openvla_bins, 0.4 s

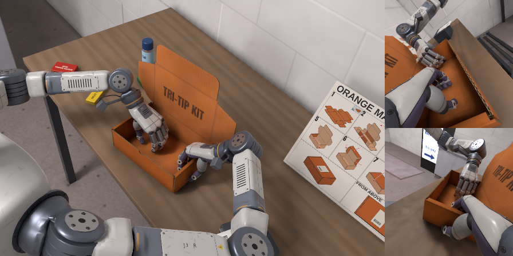R -19 136 1174, -39 73 56, -73 -62 30, 15, tips 14 28 124, 21 57 123, 4 59 123, -12 67 120, -28 69 109. L -140 52 1249, 0 74 67, -78 -42 46, 36, tips 16 -22 124, 21 -73 126, 4 -73 125, -12 -74 121, -28 -75 109. Base. Camera 1798, 7 -68 -73

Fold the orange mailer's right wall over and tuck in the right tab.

129 125 124 135 124 137 1 129 135 124 127 123 126 128 124 128 128 126 128 128 126 128 128 128 128 128 128 128 114 129 129 128 128 128 128 128 128 128 128 128 128 128 128 128 128 128 128
